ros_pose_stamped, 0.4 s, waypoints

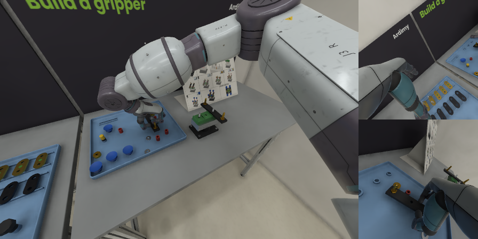R 677 -8 25, 0 1 -100, 31 -95 -1, 12, tips 24 34 133, 26 79 135, 9 54 85. L 506 548 356, 0 0 -100, -100 0 0, 119, tips 21 14 152, 30 -130 154, 6 -130 154. Base. Head -15 42. Camera 239 -21 441, 72 -19 -67, -26 -97 0
right_pose: {position: {x: 0.6770, y: -0.0075, z: 0.0246}, orientation: {x: -0.988, y: -0.157, z: -0.001, w: 0.003}}
right_gripper: {position: 0.0120}
right_thumb: {thumb_x: 0.0243, thumb_y: 0.0343, thumb_z: 0.1332}
right_index: {index_x: 0.0263, index_y: 0.0791, index_z: 0.1350}
right_middle: {middle_x: 0.0089, middle_y: 0.0543, middle_z: 0.0849}
left_pose: {position: {x: 0.5059, y: 0.5480, z: 0.3563}, orientation: {x: -0.707, y: 0.707, z: -0.001, w: 0.000}}
left_gripper: {position: 0.1190}
left_thumb: {thumb_x: 0.0214, thumb_y: 0.0135, thumb_z: 0.1519}
left_index: {index_x: 0.0299, index_y: -0.1296, index_z: 0.1536}
left_middle: {middle_x: 0.0057, middle_y: -0.1301, middle_z: 0.1545}
base: {forward: 0.0000, left: 0.0000, turn_left: 0.000}
head: {pan: -0.260, tilt: 0.728}

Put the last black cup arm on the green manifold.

right_pose: {position: {x: 0.6470, y: -0.0693, z: 0.0780}, orientation: {x: -0.987, y: -0.159, z: -0.001, w: 0.003}}
right_gripper: {position: 0.0000}
right_thumb: {thumb_x: 0.0253, thumb_y: 0.0452, thumb_z: 0.1289}
right_index: {index_x: 0.0284, index_y: 0.0673, index_z: 0.1300}
right_middle: {middle_x: 0.0089, middle_y: 0.0544, middle_z: 0.0795}
left_pose: {position: {x: 0.5049, y: 0.5470, z: 0.3576}, orientation: {x: -0.707, y: 0.707, z: 0.000, w: 0.000}}
base: {forward: -0.0001, left: -0.0002, turn_left: 0.000}
head: {pan: -0.258, tilt: 0.727}
